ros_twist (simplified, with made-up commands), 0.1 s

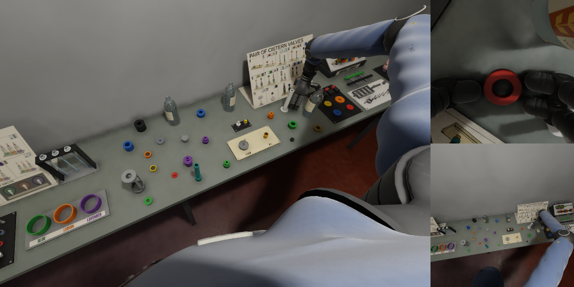R 762 -778 2, 0 0 -100, -68 73 0, 46, tips 0 -35 158, 15 34 159, -15 34 159. Base. Head -21 57. Camera 122 -34 891, 51 -19 -84, -36 -93 0

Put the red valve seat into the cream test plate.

twist: {linear: {x: -0.003, y: -0.003, z: 0.029}, angular: {x: 0.00, y: 0.00, z: 0.00}}
gripper: {position: 0.039}
thumb: {thumb_x: 0.000, thumb_y: 0.000, thumb_z: 0.000}
index: {index_x: 0.000, index_y: 0.000, index_z: 0.000}
middle: {middle_x: 0.000, middle_y: 0.000, middle_z: 0.000}
cmd_vel: {linear: {x: 0.000, y: 0.000}, angular: {z: 0.00}}
head: {pan: 0.00, tilt: 0.00}
